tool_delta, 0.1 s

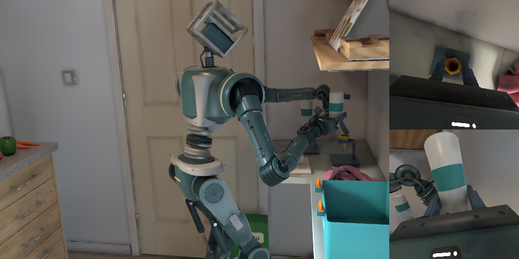R 576 416 1765, 78 -25 57, 59 0 -81, 55. L 659 528 1904, 48 87 -9, -17 0 -99, 36. Base. Camera 675, -2 24 97, 100 6 0

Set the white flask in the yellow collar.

R500500500500500500497 L486494471500500500500 B500500500
